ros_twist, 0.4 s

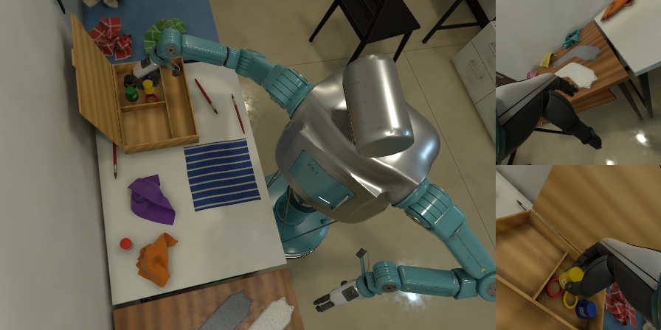R 234 -701 127, 0 1 -100, 83 -55 0, 29, tips 15 22 124, 21 66 126, 4 67 126. L 328 270 93, -1 -1 -100, -97 25 1, 96, tips 15 12 123, 21 -106 124, 4 -106 125. Base. Camera 631 -21 1275, -35 -16 -92, -67 73 12

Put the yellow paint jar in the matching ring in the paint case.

right_twist: {linear: {x: -0.072, y: -0.115, z: -0.098}, angular: {x: -0.01, y: 0.01, z: -0.05}}
right_gripper: {position: 0.015}
right_thumb: {thumb_x: 0.000, thumb_y: 0.000, thumb_z: 0.000}
right_index: {index_x: 0.000, index_y: 0.000, index_z: 0.000}
right_middle: {middle_x: 0.000, middle_y: 0.000, middle_z: 0.000}
left_twist: {linear: {x: 0.000, y: 0.000, z: 0.000}, angular: {x: 0.00, y: 0.00, z: 0.00}}
left_gripper: {position: 0.096}
left_thumb: {thumb_x: 0.000, thumb_y: 0.000, thumb_z: 0.000}
left_index: {index_x: 0.000, index_y: 0.000, index_z: 0.000}
left_middle: {middle_x: 0.000, middle_y: 0.000, middle_z: 0.000}
cmd_vel: {linear: {x: 0.000, y: 0.000}, angular: {z: 0.000}}
